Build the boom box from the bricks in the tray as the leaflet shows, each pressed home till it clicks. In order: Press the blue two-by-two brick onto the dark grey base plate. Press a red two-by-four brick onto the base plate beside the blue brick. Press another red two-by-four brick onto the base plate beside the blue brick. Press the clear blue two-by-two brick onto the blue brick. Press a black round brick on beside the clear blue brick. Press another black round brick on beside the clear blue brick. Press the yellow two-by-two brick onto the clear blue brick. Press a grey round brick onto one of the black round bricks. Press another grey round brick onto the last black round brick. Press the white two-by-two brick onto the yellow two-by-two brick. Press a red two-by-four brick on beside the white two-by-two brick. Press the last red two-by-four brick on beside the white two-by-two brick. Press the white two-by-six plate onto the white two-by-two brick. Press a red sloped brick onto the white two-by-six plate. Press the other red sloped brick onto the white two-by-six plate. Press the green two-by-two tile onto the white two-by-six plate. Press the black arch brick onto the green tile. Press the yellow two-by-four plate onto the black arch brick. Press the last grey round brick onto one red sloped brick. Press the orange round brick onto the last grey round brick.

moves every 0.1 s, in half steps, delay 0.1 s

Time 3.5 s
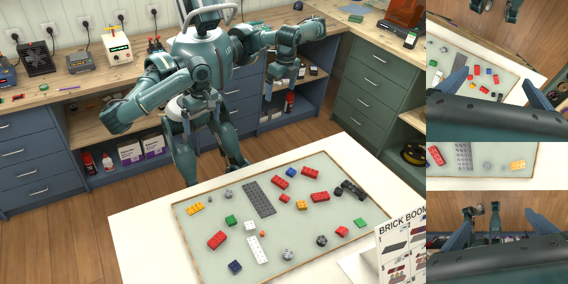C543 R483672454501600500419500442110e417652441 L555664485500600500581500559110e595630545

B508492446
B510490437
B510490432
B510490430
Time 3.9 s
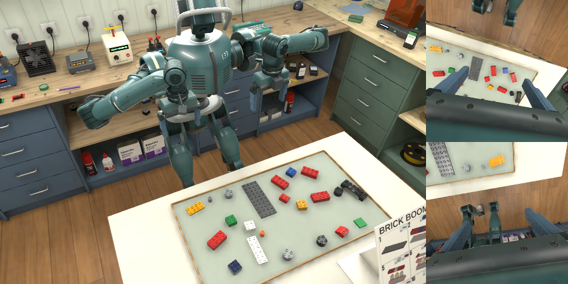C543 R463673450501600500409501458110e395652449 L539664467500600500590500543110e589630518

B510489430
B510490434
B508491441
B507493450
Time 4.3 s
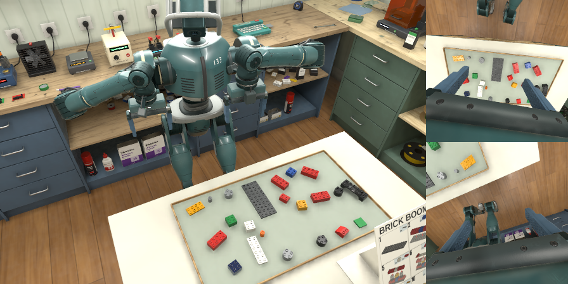C543 R439673449501600500403501477110e373652463 L517664451500600500597500524110e577630491

B506494462
B504496475
B501498489
hold
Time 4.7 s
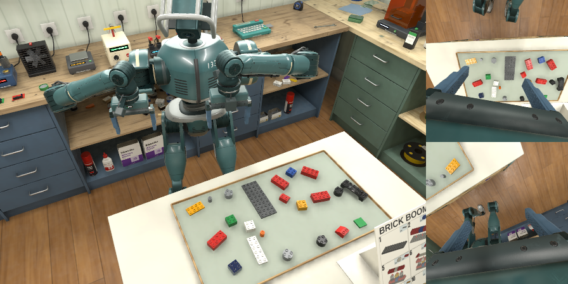C543 R430673451501600500401501485110e365652470 L508664445500600500599500516110e571630480

B500500499
B501500497
B501500494
B501499492
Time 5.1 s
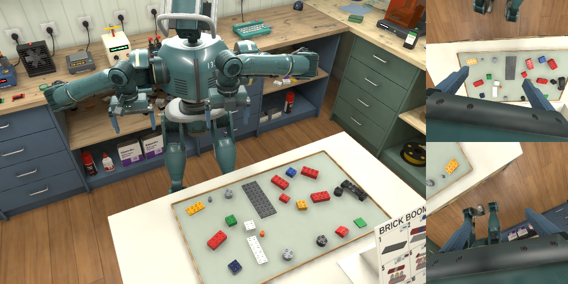C543 R429673451501600500401501486110e365652471 L507664445500600500599500515110e570630479

B502498491
B502498490
B502499489
B502499488
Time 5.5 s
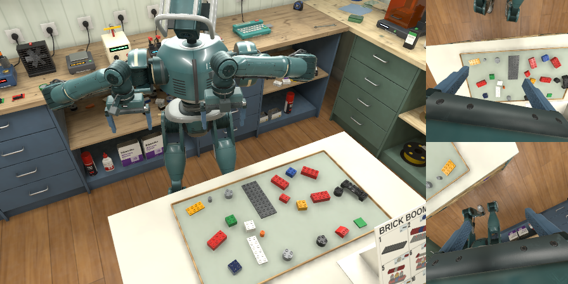C543 R426673452501600500401501489110e362652473 L503664443500600500599500512110e567630476

B502498486
B502497485
B502497484
B502498484
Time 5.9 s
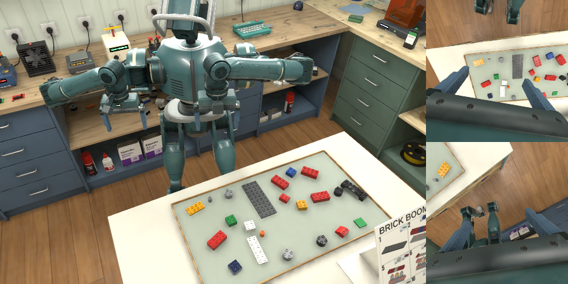C543 R421673453501600500400501494110e358652477 L498664441500600500600500507110e563630470

B503498484
B503498483
B502498483
B502497483
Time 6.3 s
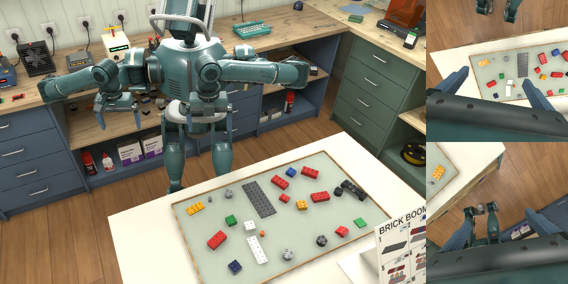C543 R415673455501600500400501499110e354652482 L492664439500600500600500502110e559630465

B503497483
B503498483
B502498484
B502498485
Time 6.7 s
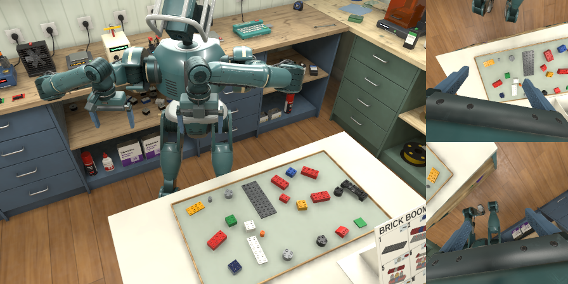C543 R410673457501600500400501504110e350652487 L485664437500600500600500497110e553630459

B502498485
B502498486
B502498487
B502498489
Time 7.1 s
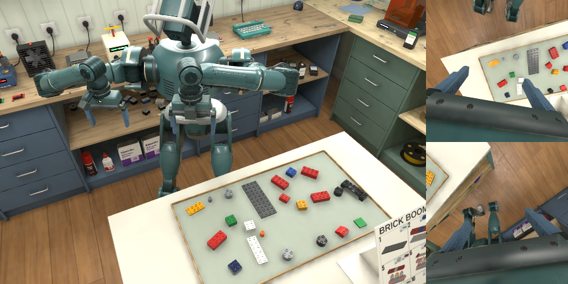C543 R405672459501600500400501509110e346652492 L480664436500600500600500493110e549630455

B502498490
B502499491
B501499492
B501499494
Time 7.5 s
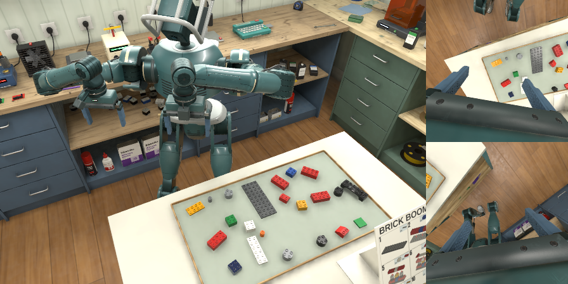C543 R402673460501600500401501511110e344652495 L476664435500600500599500490110e546630452

B500499496
hold
B500500499
hold
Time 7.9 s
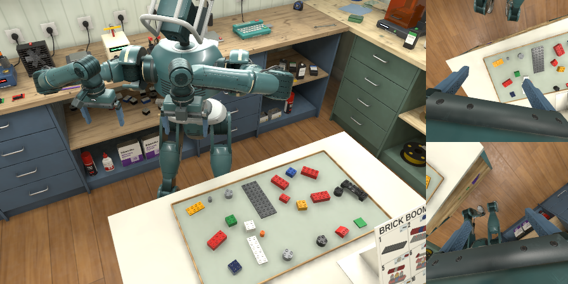C543 R401672460500600499401501512110e344652496 L475664435500600500599500489110e545630451

B501500498
B501500496
B501499494
B501499493
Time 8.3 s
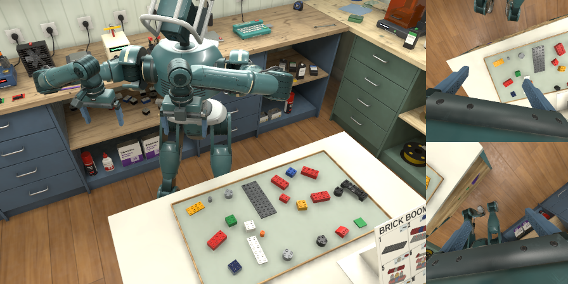C543 R400672461500600500401500513110e343652497 L474664434500600500599500488110e544630450

B501499493
B501499493
B501499492
B501499492
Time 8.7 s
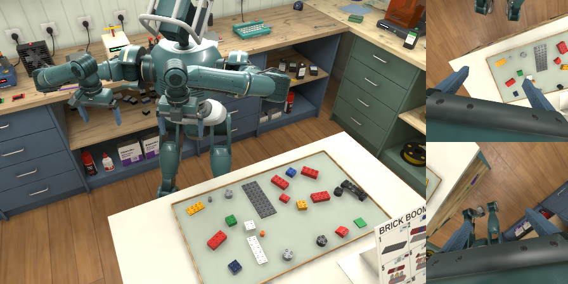C543 R398672462500600499401501516110e342652499 L471664434500600500599500486110e541630448

B501499493
B501499493
B501499494
B501499495
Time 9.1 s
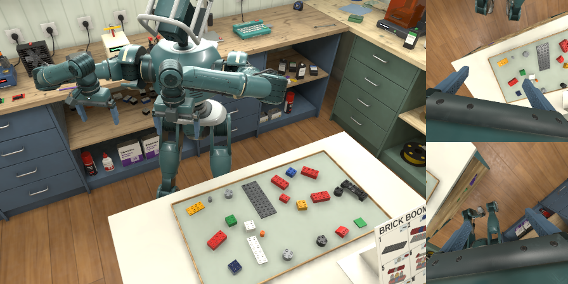C543 R396672463500600499402501518110e340652502 L468664433500600500599500483110e539630446

B501499497
B500500498
hold
B501501500
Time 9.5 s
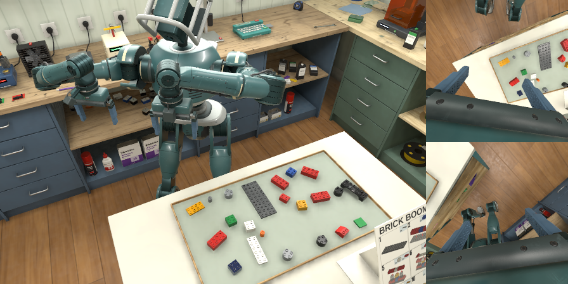C543 R395672463500600499402501518110e340652503 L467664433500600500598500483110e538630446

B503502500
B505503500
B506504500
B507504500
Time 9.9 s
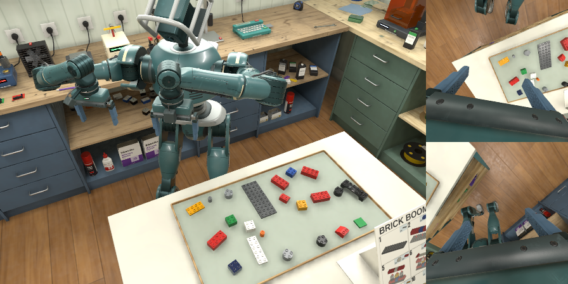C543 R396672461500600499402501518110e341652500 L468664431500600500599500483110e539630444

B507505500
B508505500
B508505500
B508505500
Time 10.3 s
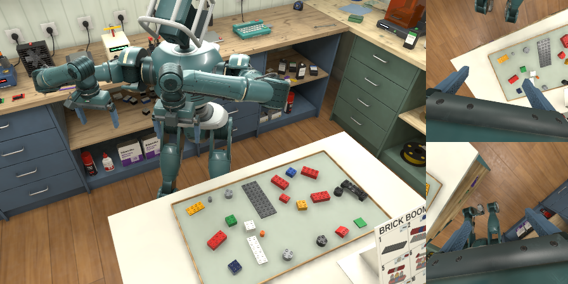C543 R398672458500600499402501518110e342652497 L470664427500600500599500483110e540630440

B507505500
B506504500
B504503500
B503502500
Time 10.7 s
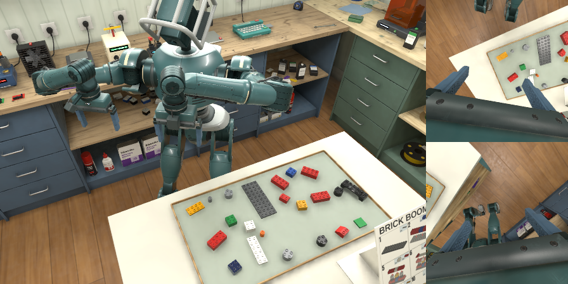C543 R399672455500600500402501518110e344652494 L471664424500600500599500483110e541630437

hold
hold
hold
L520498497502488500500e522488511
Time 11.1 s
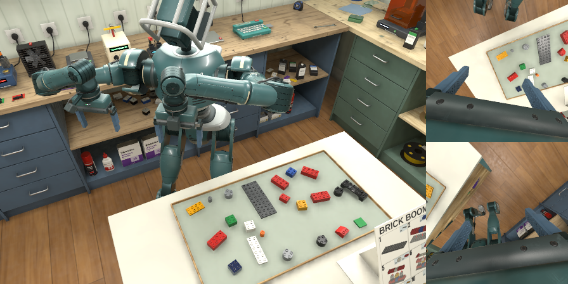C543 R399672454500600499402501518110e344652493 L471664424500600500599500483110e542630436

L544498492504472502500e545484520
L569494487506458504500e565494525
L585492483506448504500
L597492482508440506500
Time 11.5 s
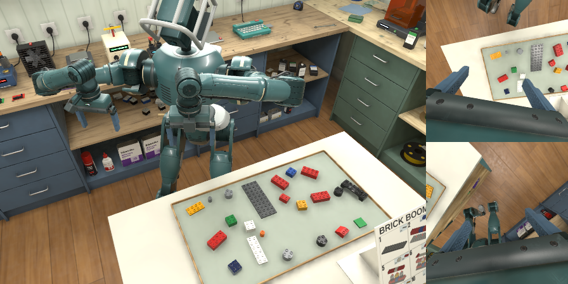C543 R399673454501600499402501518110e344652493 L485663421497600503599503513110e555629442

L603492480508434508500
L605492478506434508500
L605492478504434508500e578518551
L605492476504434508500e572518555
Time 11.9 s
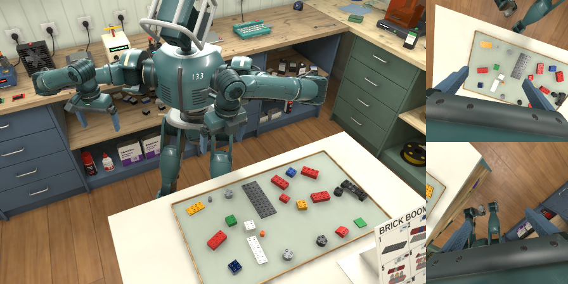C543 R399672454501600499402501518110e344652493 L508661417488599504580508560110e574634451

L605492476504434510500
L605492476502434510500
L605492474500432508500
L605490474498434508500
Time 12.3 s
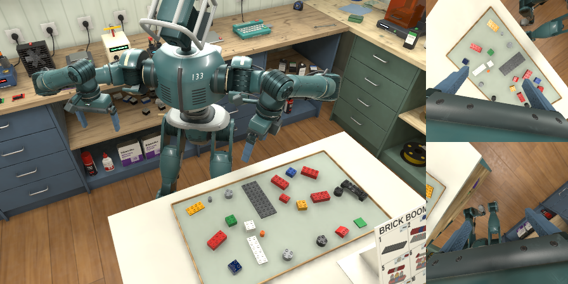C543 R399672454501600499402501518110e344652493 L532659411479598497538511592110e587640463

L607490472496434510500
L607492472496434510500
L607492472496434508500
L609492472494434506500e521516535
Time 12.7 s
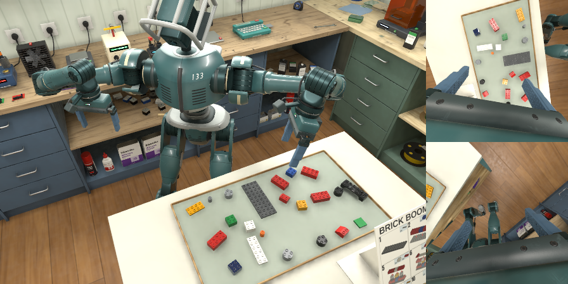C543 R399672454501600499402501518110e344652493 L556657405477596483487515598110e594646472

L609490472492434506500e517508533
L611490473490434506500
L611492473490434504500
L613490473490432502500
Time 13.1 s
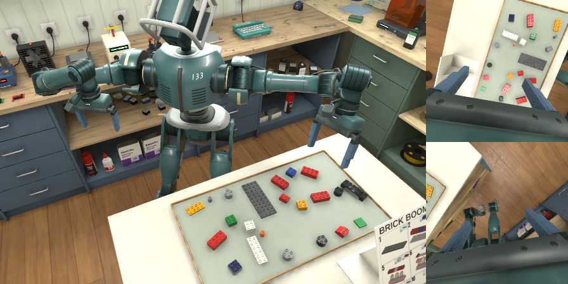C543 R399672454500600499402501518110e344652493 L581656400486593467440519578110e597648478

L613490473490432502500
L613490473488434500500
L615490475488434498500
L615488475488434498500
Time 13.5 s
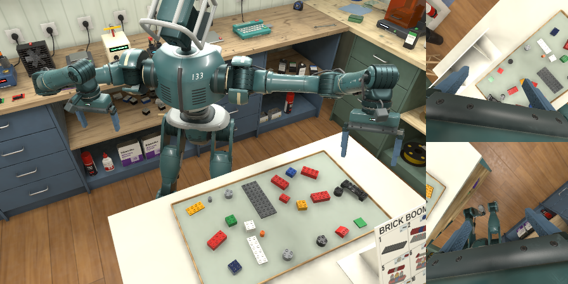C543 R399672454500600499402501518110e344652493 L607654394505590457409522536110e597648478

L615488475490434496500
L615490477490434494500
L611490477490436494500
L593490482492446494500
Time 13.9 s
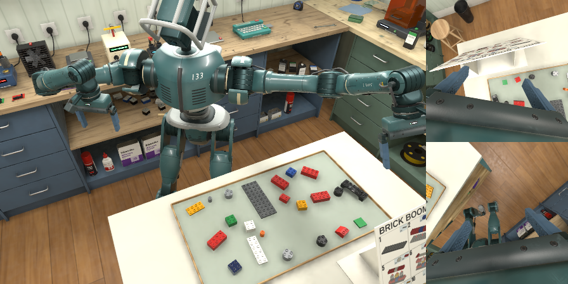C543 R399672454500600499402501518110e344652493 L632652390528587460404525486110e593643471

L571492485494458492500
L538494490496476494500
hold
hold
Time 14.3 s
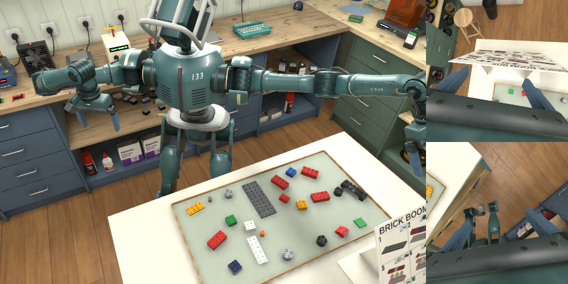C543 R399673454500600499402501518110e344652493 L642651388539585464410527466110e589639466

hold
L500500498
hold
L494506506500500500460
L481518517502496502460
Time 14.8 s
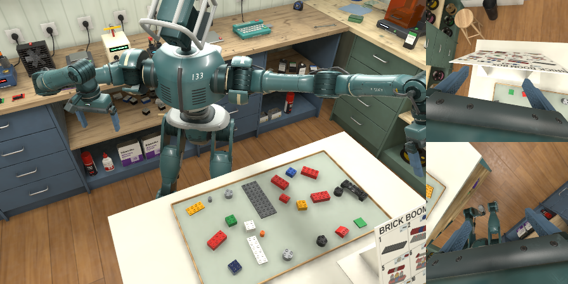C543 R399672454500600499402501518110e344652493 L642651388539585464410527466110e590640467

L471534533506492506460
L460548544508490508460
L448562556508488510460
L437574567510486512465
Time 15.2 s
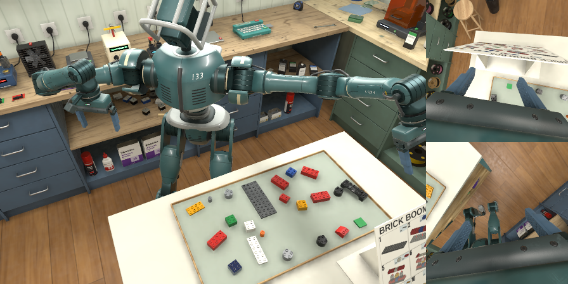C543 R399672454500600500402501518110e344652493 L634659396538588470411525461077e597650477

L433578573511486514500
L431578573511486514500
L429578573509484516500
L429580573509484516500
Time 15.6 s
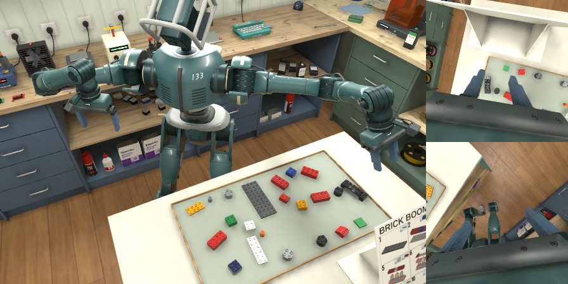C543 R399672454500600500402501518110e344652493 L620676412532592480414520453046e602660491

L431580573509484516500e506542554
L431578573509484516500e502544550
L429578571509484518500e500538552
L427580571507484518500e499516562
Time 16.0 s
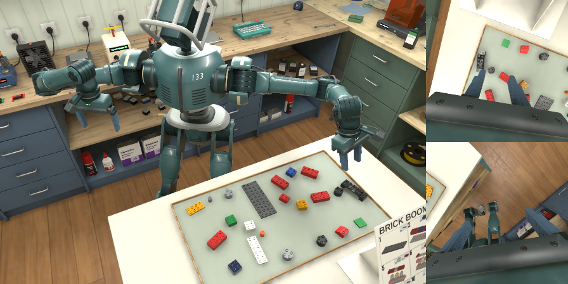C543 R399672454500600499402501518110e344652493 L604693427524597489418514444046e603669503

L429580573507484516500e497508564
L429576571507484516500
L429574569505486518500
L433572567505486518500
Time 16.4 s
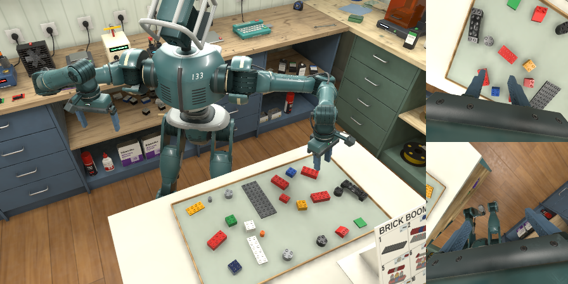C543 R399672454500600500402501518110e344652493 L589711443513599496425507435046e602672517

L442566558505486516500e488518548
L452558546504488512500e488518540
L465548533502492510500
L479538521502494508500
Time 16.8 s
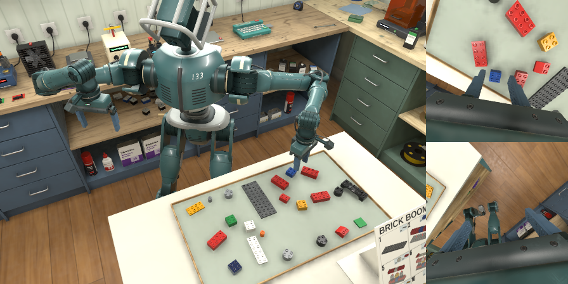C543 R399673454500600500402501518110e344652493 L577725455503600499431502428046e600675526

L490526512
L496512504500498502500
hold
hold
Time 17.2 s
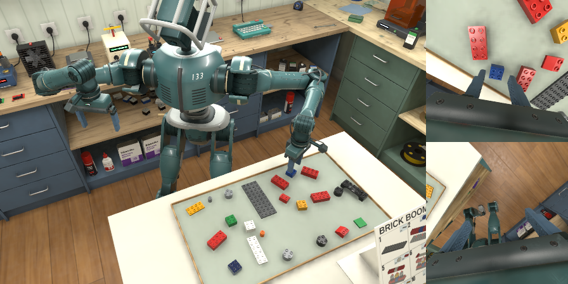C543 R399672454500600499402501518110e344652493 L574729457500600500432500426046e599675528

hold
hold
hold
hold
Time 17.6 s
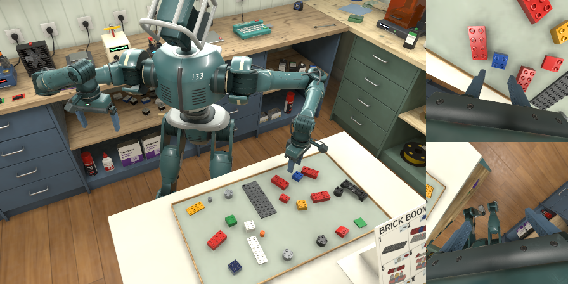C543 R399672454500600499402501518110e344652493 L574729457500600500432500426046e599675528

hold
L508498490500526500500
L519496483500554500500e504494488
L523496479500562500500e505496486
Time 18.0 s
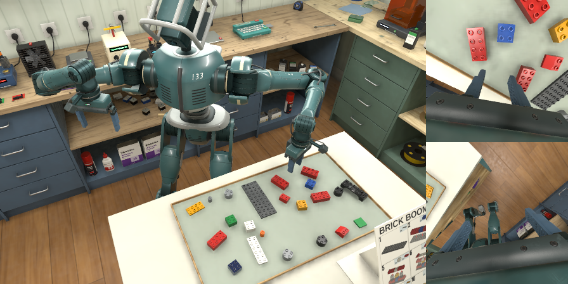C543 R399672454500600499402501518110e344652493 L576729456500600500423500437046e600674526

L523496479500562500500e505494482
L521496479500564500500e507490486
L521496479500564500500e505494482
L523496479500562500500
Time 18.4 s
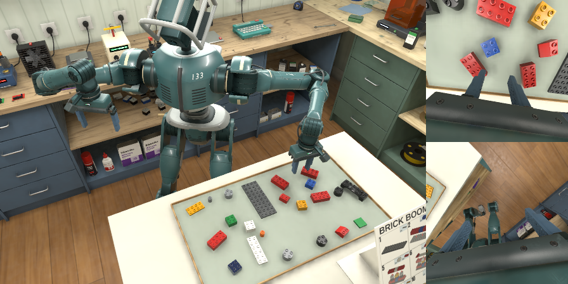C543 R399673454500600499402501518110e344652493 L581728451500600500402500480046e601673523

L523498479500562500500
L523500479498564498500
L521502481500564498500e505496486
L517508483500560500500e503502486
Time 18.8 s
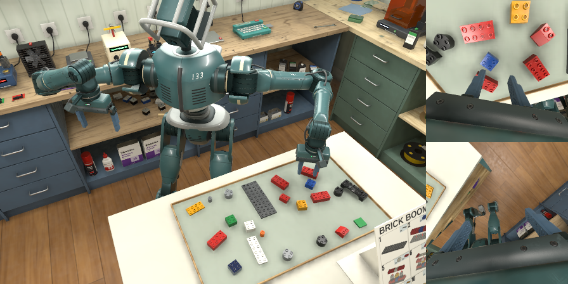C543 R399673454500600499402501518110e344652493 L586728447500600500404500528046e602671519

L511514486500554500500
L506512494500534500500
hold
hold
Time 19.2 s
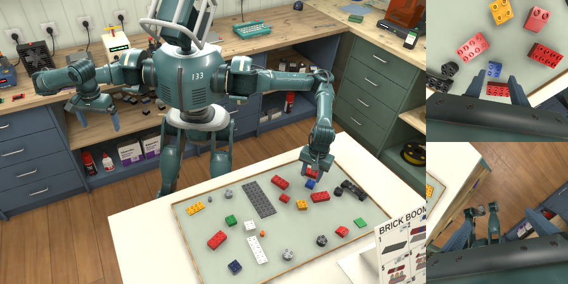C543 R399672454500600499402501518110e344652493 L588730444500600501418500558046e602670517

hold
L504512496
L508526494
L508532496
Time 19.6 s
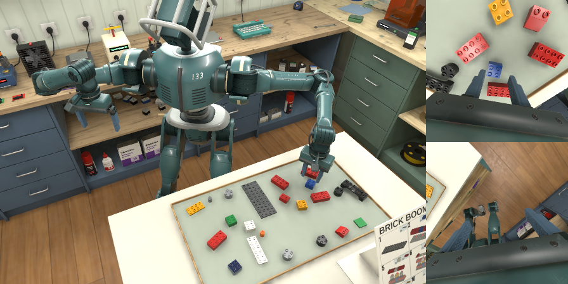C543 R399672454500600499402501518110e344652493 L588732444500600500418500557046e602670517

L504532500500498500500
L502526500
L500518500498500500475
L498510500
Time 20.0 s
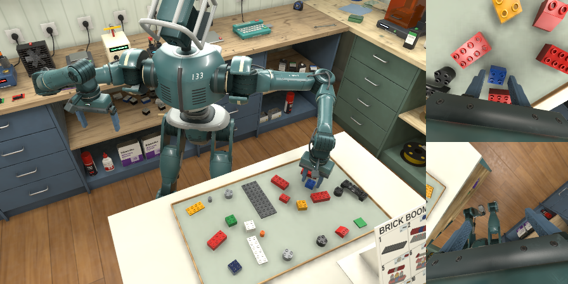C543 R399672454500600499402501518110e344652493 L589738444500600500418500557046e603669516

hold
L500500500
hold
hold
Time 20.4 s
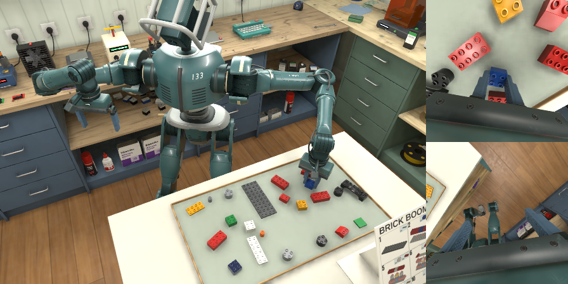C543 R399672454500600499402501518110e344652493 L589739444500600500418500557030e603669516

L500496500
L496482500e498510502
L486466495500496500500
L466458489500482500500
L445456482502468500500
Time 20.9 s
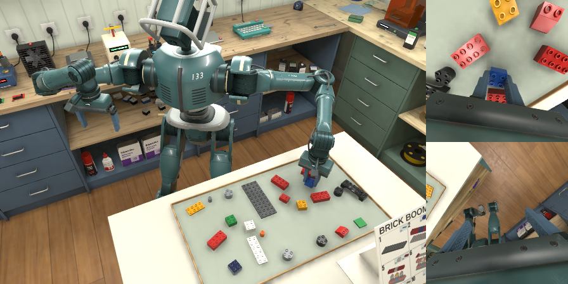C543 R399672454500600499402501518110e344652493 L587734443500600500416500554030e603670515

L433464477502460500500
L425474475500458500500
L423484475500460500500
L421490475500460502500
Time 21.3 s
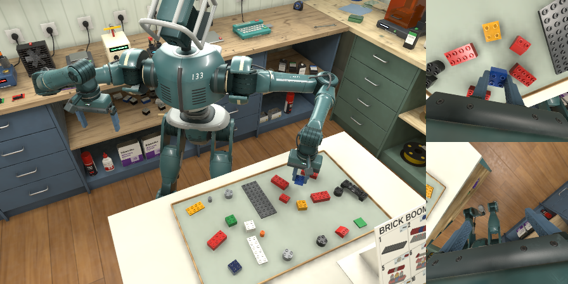C543 R399672454500600499402500518110e344652493 L572726438501600500404501527030e603666503

L421494475500458502500
L421498475500458500500
L421502475500458500500
L421504475500460502500
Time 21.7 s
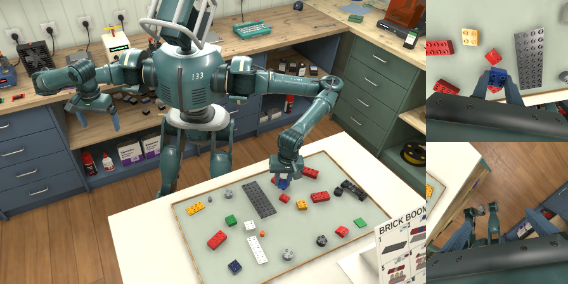C543 R399672454500600499402500518110e344652493 L554725432501600500400501496030e601661486

L427512477500462502500
L439520479500464500500e473480433
L461528486500470500500e480488453
L484530493498480500500e491496480
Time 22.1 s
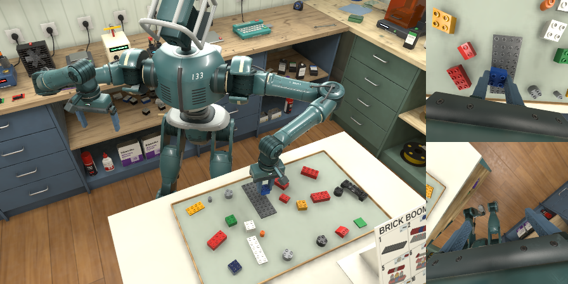C543 R399672454500600499402500518110e344652493 L539729427501600500405501468030e595657472

L496520500500490502500
hold
L500500500
hold
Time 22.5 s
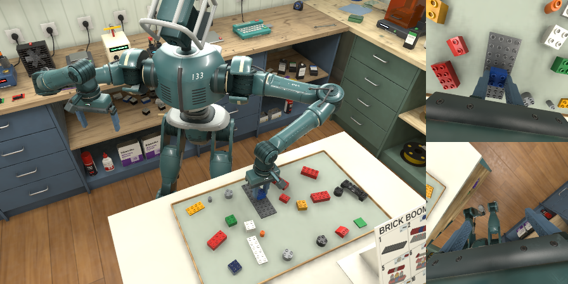C543 R399672454500600499402501518110e344652493 L538732427500600500408500462030e595657471

L500502500
L498512504498498498500
L496520506496496498500
L498516504
L500508502
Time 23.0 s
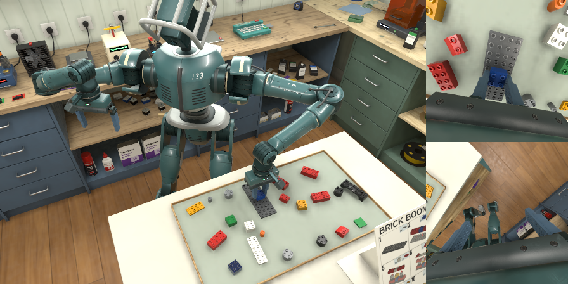C543 R399672454500600499402501518110e344652493 L537735427501600499408500460030e595658470

L500504500
L500506500
L500514500
L500522500
